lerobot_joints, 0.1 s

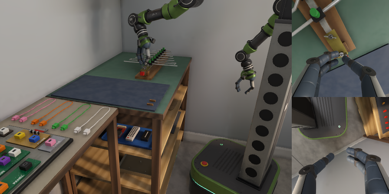R joints 0 -22 58 0 -69 0, 103 -221 673, 12 0 -99, 99 0 12, 30, tips 0 -24 146, 12 23 147, -12 23 147. L joints 5 27 48 -12 -112 -18, 538 285 897, 1 0 -100, -98 21 -1, 7, tips 0 13 145, 12 -12 146, -12 -12 147. Torso joints 823. Base. Camera -285 1235 1260, 59 -69 -42, -76 -65 0
{"right_j1.pos": 0.3, "right_j2.pos": -21.8, "right_j3.pos": 57.6, "right_j4.pos": -0.3, "right_j5.pos": -68.7, "right_j6.pos": -0.3, "right_grip.pos": 24, "right_thumb_x.pos": 0.0, "right_thumb_y.pos": -23.9, "right_thumb_z.pos": 145.5, "right_index_x.pos": 11.5, "right_index_y.pos": 23.3, "right_index_z.pos": 146.9, "right_middle_x.pos": -11.5, "right_middle_y.pos": 23.3, "right_middle_z.pos": 146.9, "left_j1.pos": 5.4, "left_j2.pos": 27.1, "left_j3.pos": 47.5, "left_j4.pos": -12.2, "left_j5.pos": -112.0, "left_j6.pos": -18.4, "left_grip.pos": 6, "left_thumb_x.pos": 0.0, "left_thumb_y.pos": 12.6, "left_thumb_z.pos": 145.1, "left_index_x.pos": 11.5, "left_index_y.pos": -12.0, "left_index_z.pos": 146.5, "left_middle_x.pos": -11.5, "left_middle_y.pos": -11.7, "left_middle_z.pos": 146.7, "t1.pos": 823.5, "forward.pos": 0.0, "left.pos": 0.0, "turn_left.pos": 0.0}

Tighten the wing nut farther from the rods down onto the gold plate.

{"right_j1.pos": 0.3, "right_j2.pos": -21.8, "right_j3.pos": 57.6, "right_j4.pos": -0.2, "right_j5.pos": -68.7, "right_j6.pos": -0.3, "right_grip.pos": 24, "right_thumb_x.pos": 0.0, "right_thumb_y.pos": -24.4, "right_thumb_z.pos": 146.2, "right_index_x.pos": 11.5, "right_index_y.pos": 23.2, "right_index_z.pos": 146.9, "right_middle_x.pos": -11.5, "right_middle_y.pos": 23.2, "right_middle_z.pos": 146.9, "left_j1.pos": 9.7, "left_j2.pos": 27.8, "left_j3.pos": 46.5, "left_j4.pos": 7.1, "left_j5.pos": -113.1, "left_j6.pos": 10.9, "left_grip.pos": 6, "left_thumb_x.pos": 0.0, "left_thumb_y.pos": 12.5, "left_thumb_z.pos": 145.1, "left_index_x.pos": 11.5, "left_index_y.pos": -11.5, "left_index_z.pos": 146.5, "left_middle_x.pos": -11.5, "left_middle_y.pos": -11.5, "left_middle_z.pos": 146.8, "t1.pos": 823.5, "forward.pos": -0.1, "left.pos": 0.1, "turn_left.pos": 0.0}
